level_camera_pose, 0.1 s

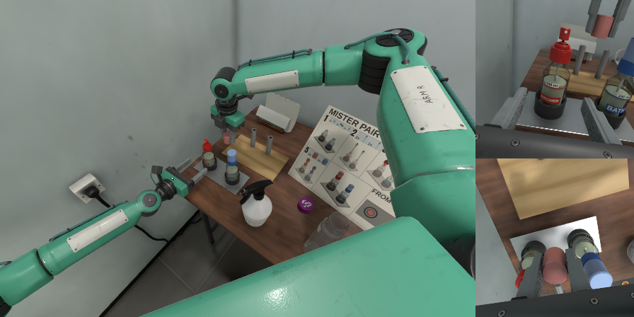R -33 497 520, 0 100 0, 75 0 -66, 29. L -155 587 461, 58 13 80, 81 0 -58, 73. Base. Head -18 49. Camera 668, 0 76 65, 100 0 0
R492624380500600500575500434029 L461647365558513580581500442073 B500500500 E500500

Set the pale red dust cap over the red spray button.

R481617380500600500575500434023
